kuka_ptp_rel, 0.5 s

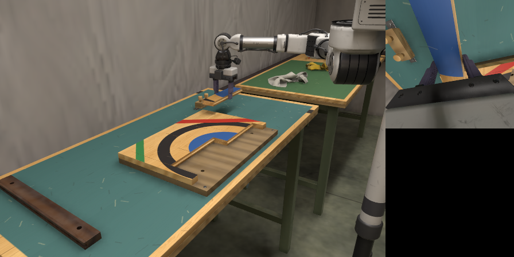R joints 67 89 -89 90 -92 92 -65, 760 -209 91, 0 -1 -100, -100 2 0, 59. Torso joints 690. Base. Camera 88 917 488, 55 -74 -39, -81 -59 -3

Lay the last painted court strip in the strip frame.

PTP_REL {A1 -0.06, A2 0.10, A3 -0.48, A4 21.23, A5 0.64, A6 -0.36, A7 21.06}
GRIP(49.0)
